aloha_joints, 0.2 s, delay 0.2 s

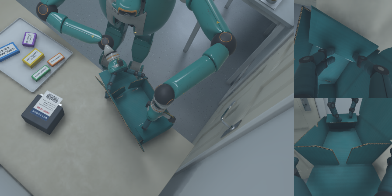R joints 60 28 -75 109 -7 -43 157, 447 150 889, 59 73 -34, 78 -62 3, 126, tips 0 -102 126, 12 102 129, -12 102 129. L joints 93 63 -86 78 98 -74 -159, 572 291 932, 8 -3 -100, 97 -22 9, 40, tips 0 31 146, 12 -26 147, -12 -26 147. Torso joints 474. Base. Camera 992 248 1963, -45 0 -89, -34 93 17
[1.628, 1.105, -1.495, 1.362, 1.713, -1.291, -2.773, 0.32, 0.000, 0.031, 0.146, 0.012, -0.026, 0.147, -0.012, -0.026, 0.147, 1.046, 0.493, -1.306, 1.900, -0.131, -0.745, 2.732, 1.00, 0.000, -0.102, 0.126, 0.012, 0.102, 0.129, -0.012, 0.102, 0.129, 0.474, 0.000, 0.000, 0.000]

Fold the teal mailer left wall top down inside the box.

[1.613, 1.186, -1.494, 1.507, 1.619, -1.172, -2.610, 0.60, 0.000, 0.050, 0.145, 0.012, -0.050, 0.145, -0.012, -0.043, 0.147, 1.025, 0.478, -1.282, 1.896, -0.124, -0.754, 2.698, 1.00, 0.000, -0.102, 0.125, 0.012, 0.102, 0.129, -0.012, 0.103, 0.129, 0.474, 0.000, 0.000, 0.000]
